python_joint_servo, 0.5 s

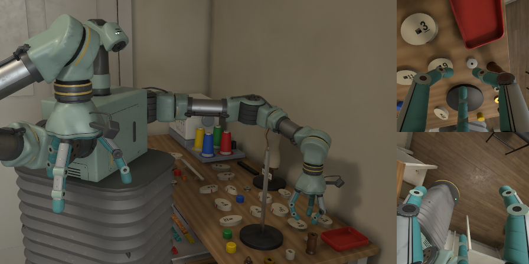R joints 171 74 -129 115 -126 160 -74, 279 -420 397, 0 0 -100, -71 -71 0, 142, tips 0 -82 147, 71 41 147, -71 41 147. L joints 90 32 -101 68 -115 95 -29, 607 250 76, -1 0 -100, 81 -58 -1, 42, tips 0 29 146, 25 -14 146, -25 -14 146. Torso joints 309. Base. Camera 711 -948 696, -36 89 -29, 92 38 3
right.servo_j([2.979, 1.288, -2.257, 2.000, -2.192, 2.792, -1.284])
right.gripper.move(0.142)
right.move_thumb(0.000, -0.082, 0.147)
right.move_index(0.071, 0.041, 0.147)
right.move_middle(-0.071, 0.041, 0.147)
left.servo_j([1.562, 0.560, -1.763, 1.188, -2.002, 1.663, -0.499])
left.gripper.move(0.042)
left.move_thumb(0.000, 0.029, 0.146)
left.move_index(0.025, -0.014, 0.146)
left.move_middle(-0.025, -0.014, 0.146)
torso.move(0.309)
base.move(0.000, 0.000, 0.000)

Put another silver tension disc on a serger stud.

right.servo_j([2.980, 1.288, -2.257, 2.001, -2.191, 2.793, -1.284])
left.servo_j([1.509, 0.470, -1.755, 1.052, -1.998, 1.620, -0.512])
left.move_thumb(0.000, 0.028, 0.146)
left.move_index(0.024, -0.014, 0.146)
left.move_middle(-0.024, -0.014, 0.146)
